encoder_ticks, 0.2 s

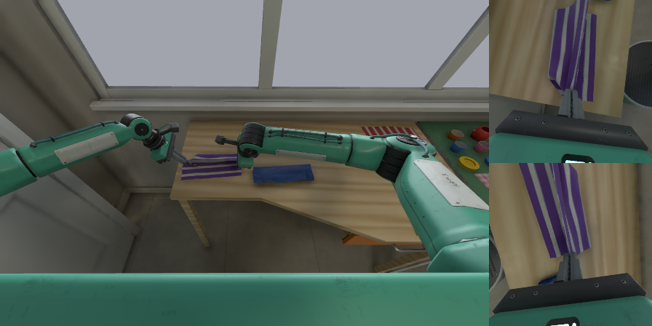R joints 68 22 -89 98 49 -70 -11, 605 17 805, 37 20 -91, 93 0 38, 2. L joints 66 54 -83 96 91 -57 -55, 608 242 802, 11 -43 -90, -99 0 -12, 2. Torso joints 610. Base. Head 0 52. Camera 131 1 1394, 61 0 -79, 0 -100 0
2823,2296,1038,3163,2609,1253,1918,2,2798,2660,1101,3137,3081,1396,1419,2,610,0,0,2048,2047,2639

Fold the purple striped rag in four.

2844,2290,1065,3129,2709,1234,1865,2,2813,2659,1108,3140,3082,1378,1426,0,610,0,0,2048,2047,2639
